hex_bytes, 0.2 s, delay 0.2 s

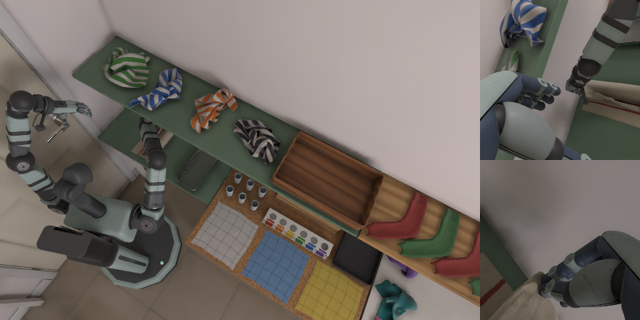R -342 1348 903, 7 96 25, 29 -26 92, 0, tips 13 34 105, 18 41 105, 7 42 106, -10 38 102. L -599 969 616, -4 100 7, -87 0 -50, 81, tips 13 10 103, 18 -89 104, 3 -90 105, -11 -90 102. Base. Camera 1431, 5 91 42, 100 -6 0

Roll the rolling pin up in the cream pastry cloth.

8537F08CF800800800FFF800800800800800800800800800800800800800800800800800800000800800800800800800800800800800800800800800800
